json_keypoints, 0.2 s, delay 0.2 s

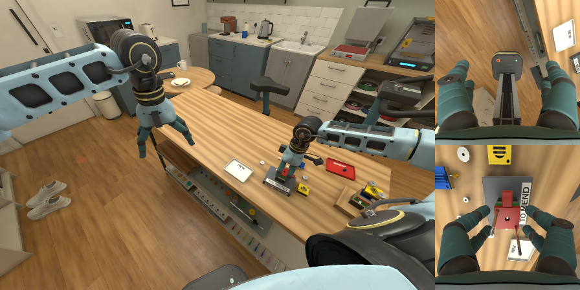R 365 -419 92, 0 0 -100, -59 81 -1, 52, tips 19 -34 131, 19 34 131, -19 34 131, -19 -34 131. L 457 -2 312, 0 0 -100, 0 -100 0, 112, tips 19 66 131, 19 -66 131, -19 -66 131, -19 66 131. Base. Camera 129 -31 607, 65 -25 -71, -35 -94 0
{"right": {"points": [365.2, -418.3, 211.6, 386.7, -447.7, 91.8, 344.3, -390.0, 91.4], "thumb": [19.0, -33.6, 130.7], "index": [18.6, 34.3, 131.1], "middle": [-18.6, 33.9, 130.7], "ring": [-18.6, -34.0, 130.9]}, "left": {"points": [457.7, -2.2, 431.9, 457.4, -67.8, 311.8, 457.5, 63.9, 312.0], "thumb": [18.6, 66.1, 131.0], "index": [18.6, -66.1, 131.0], "middle": [-18.6, -66.1, 131.0], "ring": [-18.6, 66.1, 131.0]}, "base": [0.0, 0.0, 0.000]}

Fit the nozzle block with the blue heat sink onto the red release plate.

{"right": {"points": [370.2, -437.5, 283.6, 391.7, -467.0, 163.8, 349.0, -408.9, 163.5], "thumb": [19.0, -34.4, 130.7], "index": [18.6, 35.5, 131.2], "middle": [-18.6, 34.3, 130.7], "ring": [-18.6, -34.6, 130.9]}, "left": {"points": [457.3, -1.9, 432.0, 457.2, -67.5, 311.9, 457.3, 64.2, 312.2]}, "base": [0.0, -0.1, 0.000]}
